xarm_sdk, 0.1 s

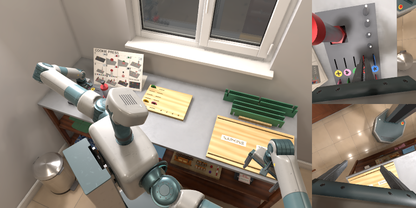R 469 -392 333, 0 0 -100, 0 100 0, 128. L 130 805 49, -1 1 -100, -85 -52 0, 6. Base. Camera -101 -451 1330, 36 53 -77, 80 -60 -4
right.set_servo_cartesian([469.4, -392.4, 333.4, -180.0, -0.1, -180.0])
right.set_gripper_position(850)
left.set_servo_cartesian([130.4, 804.6, 49.4, -180.0, 0.7, -58.6])
left.set_gripper_position(41)
base.move(0.0, 0.0, 0.0)

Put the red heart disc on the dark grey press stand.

right.set_servo_cartesian([469.4, -392.4, 333.5, -180.0, -0.1, -180.0])
left.set_servo_cartesian([130.3, 804.6, 49.3, -180.1, 0.7, -59.1])
left.set_gripper_position(83)
base.move(-0.1, 0.1, 0.0)
